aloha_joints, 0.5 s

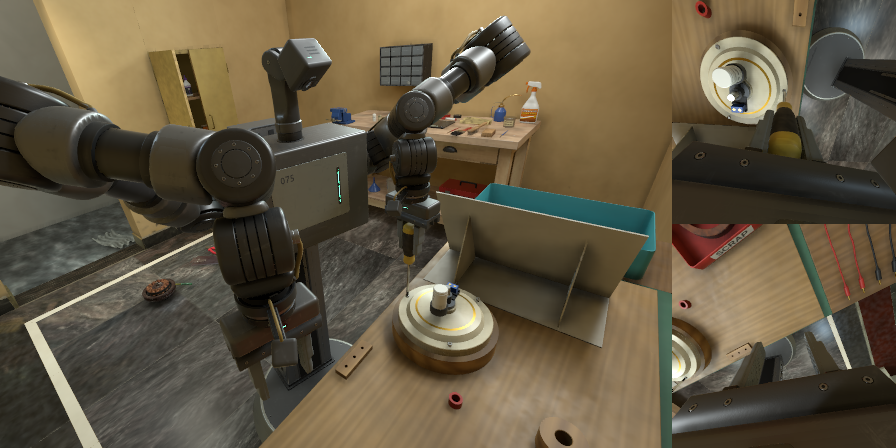R joints 135 33 -126 111 -69 31 -18, 490 -271 247, 1 0 -100, 0 -100 0, 56. L joints 132 17 -106 135 -59 27 -54, 350 115 225, 0 1 -100, -99 -11 0, 29. Torso joints 690. Base. Camera 783 -356 634, -74 47 -48, 57 82 -7
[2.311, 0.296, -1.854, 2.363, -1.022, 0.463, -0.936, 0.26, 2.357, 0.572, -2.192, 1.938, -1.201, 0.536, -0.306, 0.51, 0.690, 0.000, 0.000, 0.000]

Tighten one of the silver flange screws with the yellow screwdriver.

[2.284, 0.300, -1.835, 2.357, -1.049, 0.452, -2.150, 0.00, 2.356, 0.571, -2.193, 1.936, -1.201, 0.536, -0.308, 0.51, 0.689, 0.000, 0.000, 0.000]
